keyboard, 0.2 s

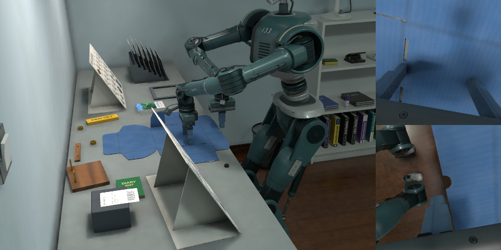R 123 773 1757, 0 100 -1, -98 0 -20, 0. L -31 771 1638, 0 100 0, -20 0 98, 99. Base. Camera 786, -2 40 92, 100 4 0

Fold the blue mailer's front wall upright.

R> a4 f2
